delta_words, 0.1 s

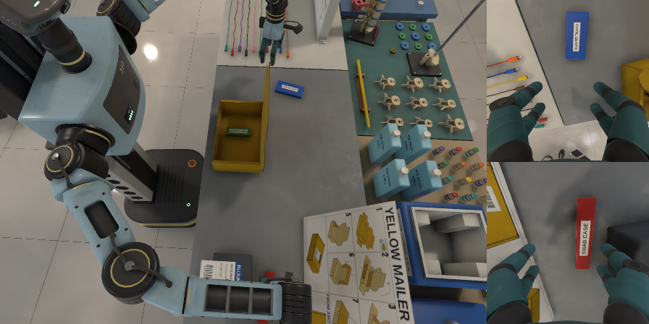R 94 771 -56, 0 100 0, -97 0 23, 93, tips 19 -55 131, 19 55 131, -19 54 131, -19 -54 131. L 94 675 723, 0 100 0, -33 0 -95, 72, tips 19 44 131, 19 -44 131, -19 -44 131, -19 44 131. Base. Camera 825, -1 92 40, 100 1 0

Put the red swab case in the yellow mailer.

R down 29 tipaway 0 close 1t500500500i500500500m500500500r500500500 L right 0 open 1t500500500i500500500m500500500r500500500 B500500500
